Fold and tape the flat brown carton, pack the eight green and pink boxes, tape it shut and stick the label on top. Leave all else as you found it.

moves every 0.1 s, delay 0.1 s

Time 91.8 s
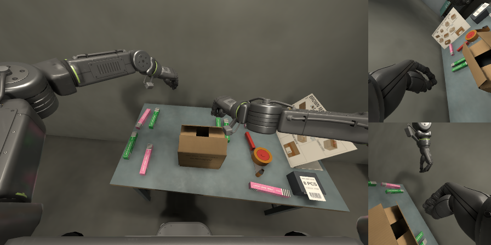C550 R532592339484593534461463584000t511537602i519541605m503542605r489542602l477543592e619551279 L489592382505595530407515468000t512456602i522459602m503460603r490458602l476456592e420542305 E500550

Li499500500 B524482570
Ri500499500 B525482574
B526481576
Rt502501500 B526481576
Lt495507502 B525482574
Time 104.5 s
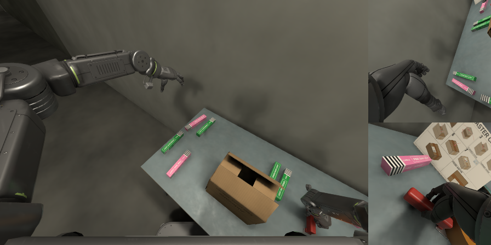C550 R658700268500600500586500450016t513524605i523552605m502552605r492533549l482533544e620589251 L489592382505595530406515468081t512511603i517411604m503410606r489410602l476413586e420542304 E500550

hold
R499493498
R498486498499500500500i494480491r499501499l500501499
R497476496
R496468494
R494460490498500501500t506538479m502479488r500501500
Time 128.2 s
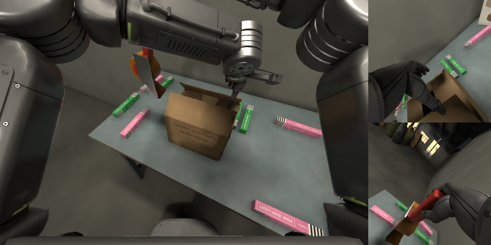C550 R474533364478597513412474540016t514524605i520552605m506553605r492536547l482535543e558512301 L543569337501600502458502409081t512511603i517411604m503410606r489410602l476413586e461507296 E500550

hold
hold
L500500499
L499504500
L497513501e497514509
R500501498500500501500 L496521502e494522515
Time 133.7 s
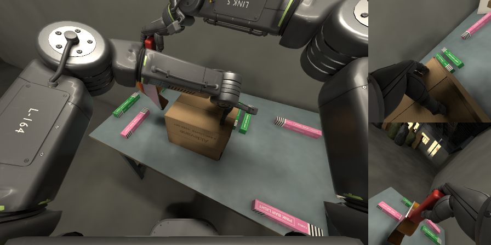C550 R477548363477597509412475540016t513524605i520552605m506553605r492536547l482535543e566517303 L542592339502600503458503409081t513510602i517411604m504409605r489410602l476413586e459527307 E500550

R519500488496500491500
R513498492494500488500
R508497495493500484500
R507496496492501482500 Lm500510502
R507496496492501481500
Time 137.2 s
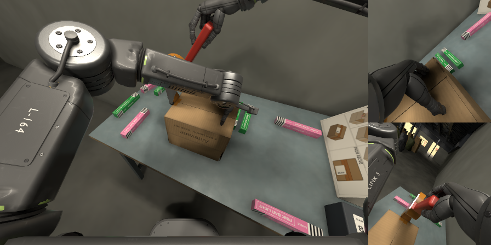C550 R515534351471596500413474542017t514526604i524555605m505557605r492536547l482535543e595512289 L542592339502600503458503409081t513511602i517411604m502410605r489410602l476413586e459527308 E500550

R521504490499500500500 Lm501509502
R517504493500500501500
R512504495502500505500
R508504496503501507500 L497504500m502509502
R506503497503501508500t505536482m499475485 L497495498t496495500
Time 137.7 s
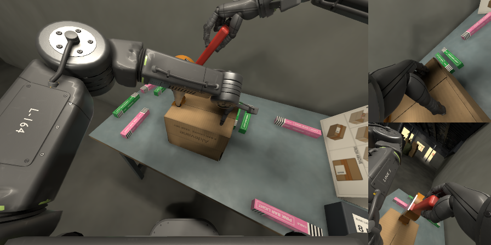C550 R523535348464593503415466541017t514525605i525553605m505555605r492536547l482535543e605516284 L542592339502600503459503409081t512511602i517411604m502411605r489410602l476413586e459527308 E500550

R504502498502501506500 L493489488
L486486472t499499500m501507502
R499499497501500501500 L479489460501500499500t503503501m500496500e481481495
Rt506537481i491479490 L474496457504500498500t504504501m499492499
L473503463509500497500m499493498
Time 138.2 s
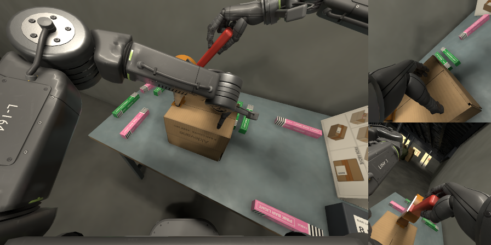C550 R524535346458590506418459541016t514524605i525552605m505553605r492536547l482535543e609520280 L537588329502600503458504409081t510509603i517411604m504416607r489410602l476413586e454523306 E500550

L474507472514500495500
L476509480517500493500
L476510484519500491500m500499500
L478510487518500491500
Rt504537481m500478486 L482509489515500492500e496512504
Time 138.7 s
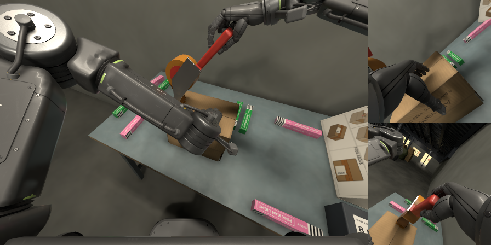C550 R524535347457590506419459541016t515524605i521553605m504553604r492536547l482535543e609520281 L526592320511596526460529413081t513510603i517411604m503410605r489410602l476413586e447522306 E500550

L488509492511500495500
L492512494506500497500
L495514496503500499500
L497516498e506509503
L499513499e506505502
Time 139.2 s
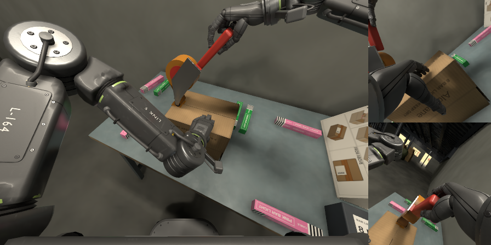C550 R524536347457590506419459541016t515524605i521553605m504553604r492536547l482535543e609520281 L522597318518591538462542417081t513510603i517411604m503410605r489410602l476413586e446528308 E500550

Rt503537482m500478487 L499508499e504502501
Lm500504501
Lm501506502
Li501504502m501507502
Li501505502m501508502r501502501
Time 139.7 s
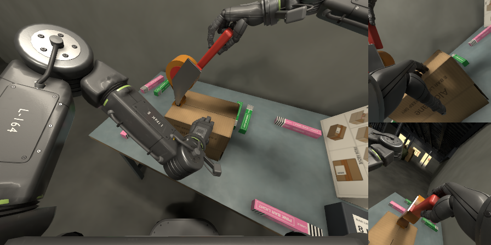C550 R525536347458590506418459541016t514524605i521553605m504553604r492536547l482535543e609520281 L523599318518590540463544418081t513510603i517408603m503406604r489409602l476413586e448529308 E500550

R498500499499500498500 Lm500509502
R497499500498499496500 Li500506502m500510502
R497499501496499492500 Li500506502m500510502
R496499502495498488500 Li500507502m500511502
R501500499495498488500 Lm500512503r500502501
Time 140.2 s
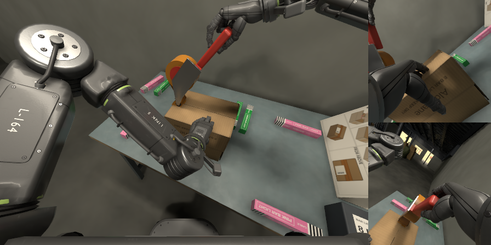C550 R524535347462592503416464541016t514524605i521553605m505554605r492536547l482535543e608519282 L523599318518590540463544418081t513510603i518409603m503406604r490409602l476413586e448529308 E500550

R511503495 Li500508502
R521505491498500496500t504536482i495476488m499476486 Li500509503m500512503
R527507489499500498500 Li500510503m500513502
R529507488499500499500 Li500511503r500501500
R529507487t504535483i497476489 Li500512503m501513502
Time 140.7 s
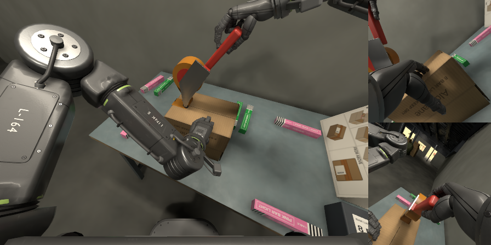C550 R531535344466594502414469540017t513525604i520554605m505555605r492536547l482535543e609518280 L523598318518589541463545419081t513510603i518411604m503408605r490411603l476413586e448529309 E500550

R530507487499500499500 Li500512503m501513502
R530507487 Li500513503r500500499
R530507486499499499500i499477490 Lm500513502
R530507486 Lm500513502r500499500
R530507486499499499500
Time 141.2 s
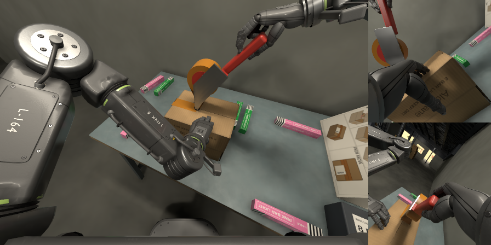C550 R544536339463593503415464540017t513525604i519554605m505555605r492536547l482535543e618524272 L523598318519589541463545419081t513510603i518413605m503410605r490411602l476413586e448529309 E500550

R530507486i497476489 Lr500499500
R530507486499500499500 Lm501513502
R530506486
R530507486499500498500
R530507486499500498500
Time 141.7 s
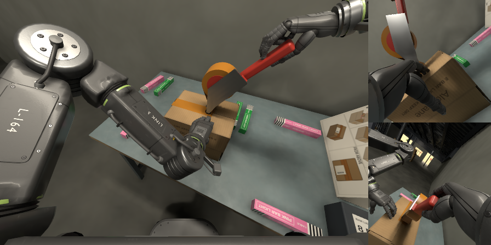C550 R557538333459591505417460539017t513526604i518555605m505556605r492536547l482535543e625532263 L523598318519589541463545419081t513510603i518413605m503410605r490410602l476413586e448529309 E500550

R530507487499499499500
R530507487
R530507487498499498500
R530506486499500498500
R528506487499500499500
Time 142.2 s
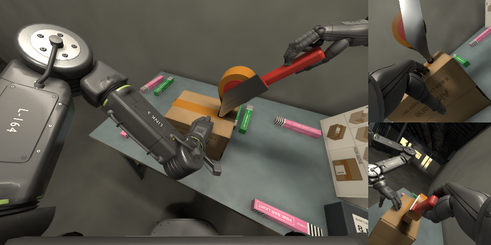C550 R571539327455589506418457538017t513526604i518555605m505556605r492536547l482535543e629538254 L523598318519589541463545419081t513510603i518413605m503410605r490410602l476413586e448529309 E500550

R525506488
R519506491499500499500
R512505494500500501500 Li499511503
R507505495502501505500
R505505496504501510500 Li499511502
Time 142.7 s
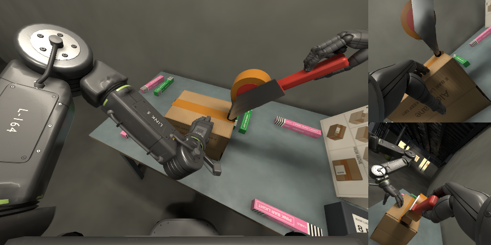C550 R580540323451587508421451538017t512525604i518554605m505555605r492536547l482535543e631543247 L522598318519589541463545419081t513510603i518413605m503410605r490410602l476413586e448529309 E500550

R506506495506502514500
R506505494508502517500t504535483i499478490m499477487
R504503492509502517500 Li500510502
R501501490511502517500t503537482 Li500511502
R501500488511503515500e499520478
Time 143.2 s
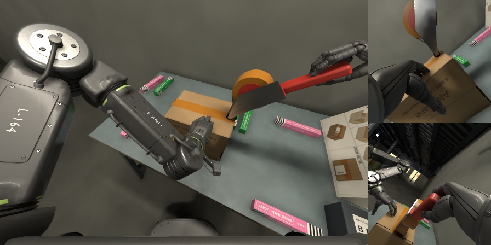C550 R581542321433572518435431533016t513524605i519553605m505552604r492536547l482535543e632550239 L522598318519589541463545419081t513510603i517414605m503411605r490410602l476413586e448528309 E500550

R503500486510502512500e499520479
R507500484509502509500e498519480
R511500483508501507500e497518481
R514502482507501506500e497516481
R515504483506501506500e496516483
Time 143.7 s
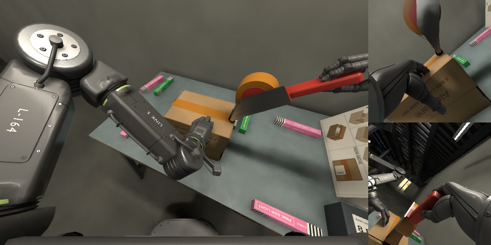C550 R584543315424558530447419524016t513524605i519553605m505553605r492536547l482535543e632558230 L522598318519589541463545419081t513510603i518414605m503411605r490410602l476413586e448529309 E500550

R515507486505500506500
R515510489504500505500
R513514492503500505500
R509517495502500505500
R505515497502500505500
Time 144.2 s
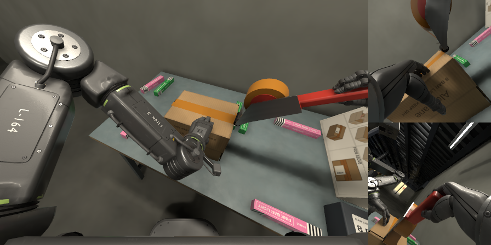C550 R591547310421551533453414520016t513525605i519553605m505553605r492536547l482535543e630564223 L522598318519589541463545419081t513510603i518414605m503411605r490410602l476413586e448529309 E500550

Lm501511502
hold
hold
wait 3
R498499501
R498499501501500502500
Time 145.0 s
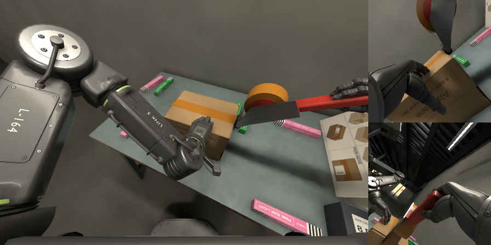C550 R592551310419549534455413519016t513525605i519553605m505553605r492536547l482535543e630565222 L522598318519589541463545419081t513510603i518414605m503411605r490410602l476413586e448529309 E500550

Rt502536482 Lm501511501
hold
hold
R497502500500499501500 Lm501510502
R496505502500498501500
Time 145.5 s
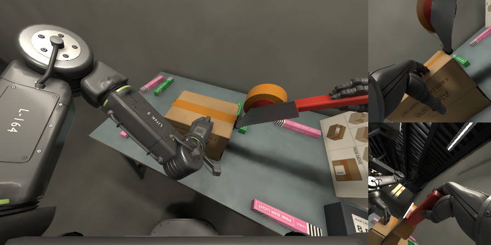C550 R591551310419548534456412519016t513525604i519553605m505553605r492536547l482535543e630565222 L522598318519589541463545419081t513510603i518414605m503411605r490410602l476413586e448529309 E500550

R498505507500496507500
R503502512501495513500
R506500516502494518500
R506499518502494519500
R504499516502495517500
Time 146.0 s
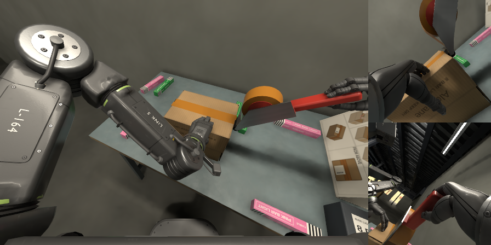C550 R592552314412538528466408517017t512522605i519551604m505551605r492536547l482535543e631562227 L522598318518589541463545419081t513510603i517414605m503411605r490410602l476413586e448529309 E500550

R502499512502496514500t505541481i498482492m499482488
R500498506503498510500 Lm501510502
R498498502
Rt506545479i492483492
R496498499502500505500t510545479
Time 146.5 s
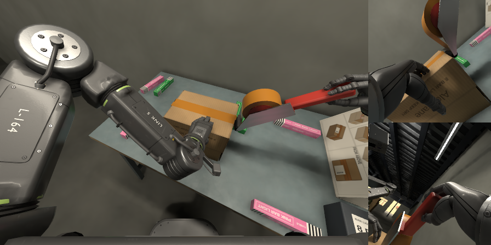C550 R594552318407528524475404516018t508518605i525547603m506550605r492536547l482535543e632558234 L522598318518589541463545419081t513510603i517414605m503410605r490410602l476413586e447529309 E500550

hold
Rt512545479i496485493
R497498499
R497498499503500507500i499485494
R498499499504500510500t506546479i502486495m499485490e501496502 Li501511503
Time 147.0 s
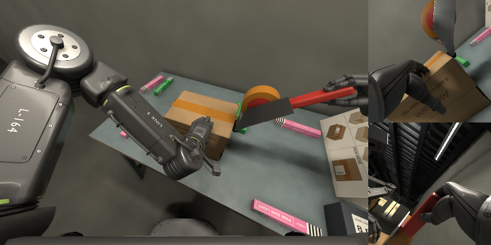C550 R593552319407527524476404516019t514517605i515550603m505547603r492536547l482535543e632558234 L522598318519589541463545419081t513510603i517414605m503410605r490410602l476413586e448529309 E500550

R497502499504500510500 Lm501510502
R497506499503500509500t501547478i499483493m499487491
R496509499
R496512499503501507500
R495514499i494483492
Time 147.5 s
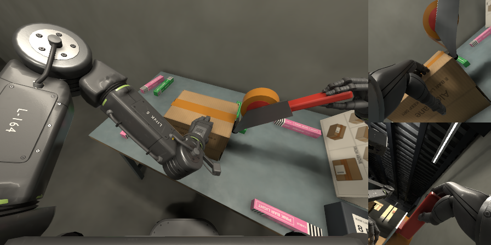C550 R594554319405522525482403514020t515515605i523549603m505547603r492536547l482535543e632556235 L522598318518589541463545419081t513510603i518413605m503410605r490410602l476413586e447528309 E500550

R495514499e499501504 Lm502510502
R494513499e499502504
R493511499e499503504
R490504501501499502500e500499504 Li500512502m502511501
R485496504500499498500e501495504
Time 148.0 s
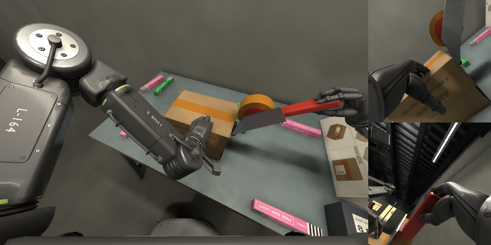C550 R593561319406521526482403514021t513514605i523549603m505547603r492536547l482535543e632557236 L522598318518589541463545419081t513510603i518413605m503410605r490410602l476413586e447528309 E500550

R476486507498499493500e501492503
R469479510496499489500e501491503
R466475511495499486500e501491505
R466475511494500485500e501490508
R472478508495500484500t509548478i493483492 Lm502509502
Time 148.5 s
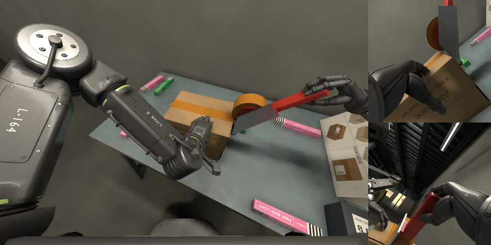C550 R584555323412542522463410522020t510516605i524548603m506548604r492536547l482535543e632555237 L522598319518589541464545418081t513510603i517414605m503411605r490410602l476413586e447529309 E500550

R480480504496501483500
R487481500497501482500
R492481498497501482500i497484493m499485490 L500505499
R495481497497501481500 L497497497m502509502
R495480499496502480500t504546477i499484494 L492487497
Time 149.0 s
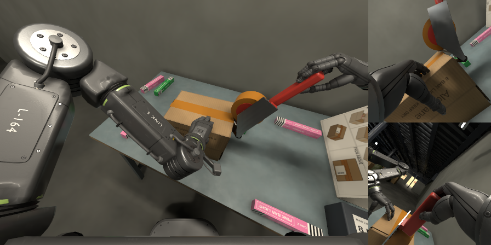C550 R578548324429568519438427529018t515518605i517551604m504548603r492536547l482535543e632551240 L522598318518589541464545419081t513510603i518414605m503411605r490410602l476413586e448529308 E500550

R492476505496502480500 L481474500e472473488
R488473510496502480500 L469466507497501501500i500507502m500501501e458462479
R485470513497502480500t499545477 L459471520496500502500i500492499m499493499e446468476
R485472515497501481500 L453482532495500502500i500488498m498492499e440480475
R488477513497501485500t498545477i500482493 L450491540495499502500i500489497m499494498e441492475
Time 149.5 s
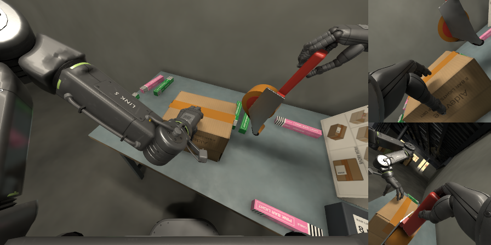C550 R574538327454588514419452535017t518520605i517552604m503547602r492536547l482535543e630541248 L511587322517592537462540417080t513510603i518420607m504415607r490410602l476413586e434518302 E500550

R492484510498501489500 L450495543495499502500i500494498e445499475
R495490504 L450496543495499502500e449506475
R498494500t500544477i499481492m502485491 L450496542495500502500e452515477
R499497498501500499500 L450496542496500502500e455523480
L449496543496499502500e462525483
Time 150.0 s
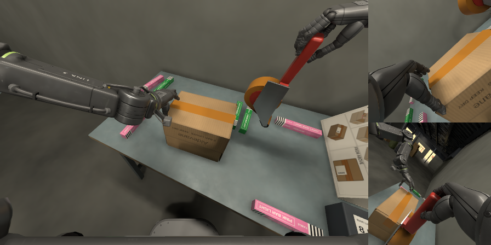C550 R573533331466593512414464537018t512521605i519552604m503550604r492536547l482535543e627532255 L489585341513595529461532414081t513510603i518413605m504411605r490410602l476413586e410518291 E500550

R498499499500500499500 L449497544495499502500e471523486
L449497543495499503500e480515488
L451497542496500503500e487512492
L454496539497500502500e491511496
R500498498 L462496532497499502500e494512499
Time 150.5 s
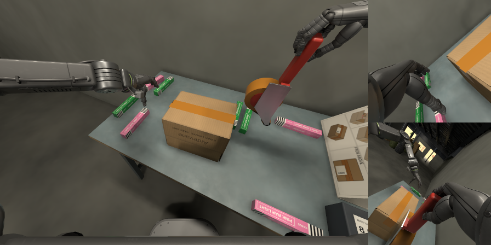C550 R573533331467594512414465537018t508521605i519551604m503552604r492536547l482535543e627532255 L470585358510597522461524411081t513510603i518413605m504411605r490410602l476413586e398526284 E500550

Rt508542478m501481489 L472497523e498508502
L483498513
hold
L498500500500500500500
Rt509543478m499482490
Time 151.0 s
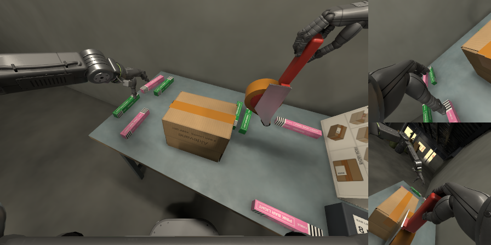C550 R573534331467594512414465537017t508521605i519551604m505552604r492536547l482535543e628532255 L458584368508598519461521410081t513510603i518413605m504411605r490410602l476413586e396529284 E500550

hold
Rm498483491
Rt510543477m495485492
L499499498
Rt512543478m497482491
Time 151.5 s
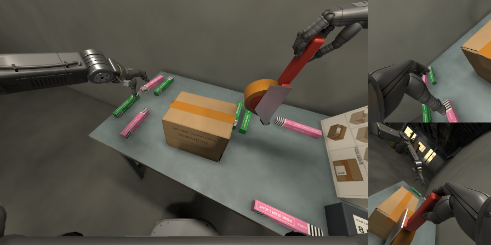C550 R573534331467594512414465537017t508522605i519550604m507553605r492536547l482535543e628532255 L459584368509598519461521410081t513510603i518413605m504411605r490410602l476413586e396529284 E500550

R500499498
Rm499480489
hold
R499498498
Rt503543477m498485492
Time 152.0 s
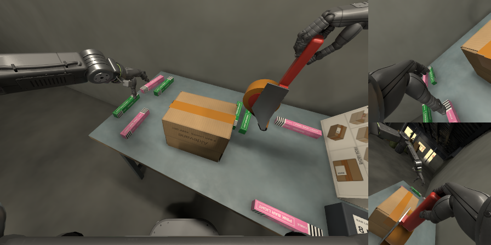C550 R573534331467594512414465537017t516521605i519551605m506550604r492536547l482535543e628532255 L458584368508598519461521410081t513510603i518413605m504411605r490410602l476413586e396529284 E500550

hold
R499496498t502543477m497486493 L499498499
R499492498e499492502 L499494499e501495501
R499486498t502543477m498485492e499486501 L499488499e501489501
R500480498m501483490e499479501 L500481499e501481501
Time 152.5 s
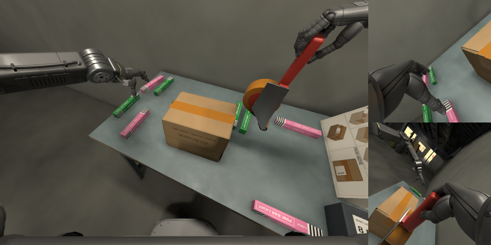C550 R573533330467594512414465537017t514521605i519552605m503550604r492536547l482535543e628532255 L458584368508598519461521410081t513510603i518413605m504411605r490410602l476413586e396530284 E500550

R500474498e499475502 L500475498e501477501
R499468498m503482489e498472503 L499469498e501473501
R499468498t503543477m501483490e498471504 L499469498e501473500
R499470499e498473503 L499471499e501474501
R499472499m499485491e499474503 L499474499e501476501
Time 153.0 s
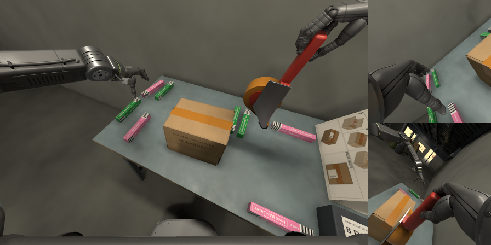C550 R573532330467594512414465537017t514521605i519551605m506550604r492536547l482535543e627532255 L458582368509598519461521410081t513510603i518413605m504411605r490410602l476413586e396529284 E500550

R499474499e499475502 L499476499e501476502
R499474498e499474502 L499475499e501476501
R499475498e499475502 L499476498e501476501
R499475498m500482490e499476502 L500476498e501477501
R499476498e499476502 L500477498e501478502
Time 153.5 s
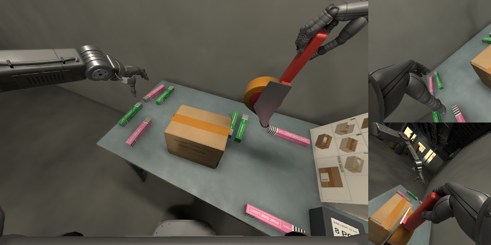C550 R573532330467594512414465537017t512522605i519551605m504552604r492536547l482535543e627532255 L458582368508598519461521410081t513510603i518413605m504411605r490410602l476413586e396529284 E500550

R500476498e500476502 L499477499e501478502
R500473498e499474502 L499475499e501475502
R499473498e499474502 L499474499e501475501
R499473498e499474502 L499475498e501476501
R499474498e499475502 L499476498e501477501
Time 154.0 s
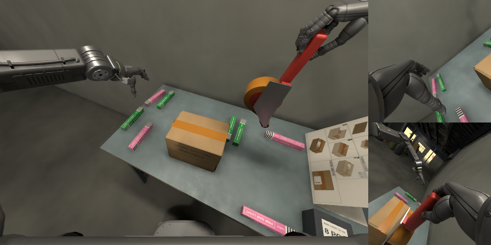C550 R573532330467594512414465537017t512522605i519552605m503551604r492536547l482535543e627532255 L458582368509598519461521410081t513510603i518413605m504411605r490410602l476413586e396529284 E500550

R499475498e499476502 L499476498e501477501
R499477498e499477502 L499478499e501478502
R499477498e500477502 L500478499e501478502
R499479498e500477501 L500480498e501478503
R499483498e500480501 L499485498e501481502
